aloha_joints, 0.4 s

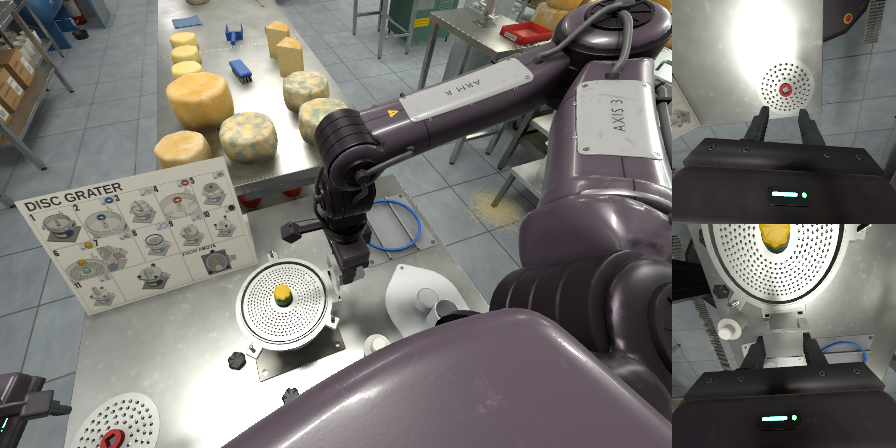R joints 114 56 -120 133 -74 3 -94, 348 -209 207, 0 0 -100, 98 -22 0, 48. L joints 120 70 -132 126 -73 0 -153, 365 297 183, 0 0 -100, -90 43 0, 42. Torso joints 785. Base. Camera 118 -41 709, 51 -34 -79, -55 -84 0
[2.087, 1.215, -2.308, 2.198, -1.269, -0.007, -2.673, 0.38, 1.992, 0.981, -2.101, 2.320, -1.285, 0.047, -1.636, 0.43, 0.785, 0.000, 0.000, 0.000]

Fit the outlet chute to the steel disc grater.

[2.087, 1.214, -2.307, 2.197, -1.268, -0.007, -2.673, 0.38, 1.963, 0.976, -2.113, 2.305, -1.266, 0.016, -1.648, 0.34, 0.785, 0.000, 0.000, 0.000]
